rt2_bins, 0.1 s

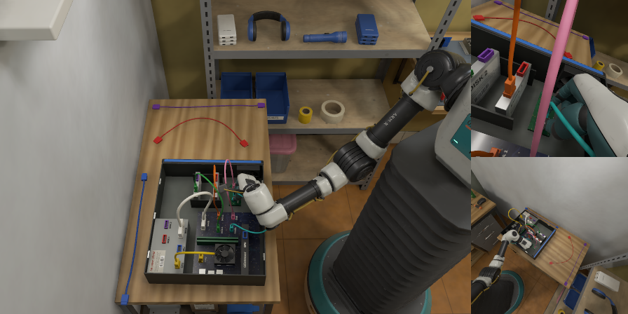R 496 -381 49, 24 -21 -95, -57 -82 3, 0, tips 14 36 125, 16 56 125, 7 45 63, -10 43 56, -22 42 51. Base. Camera 842 226 1215, -29 -52 -81, -87 50 0

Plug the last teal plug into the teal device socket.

0 128 128 129 128 128 128 255 128 128 128 128 128 128 128 128 128 128 128 128 128 128 128 128 128 128
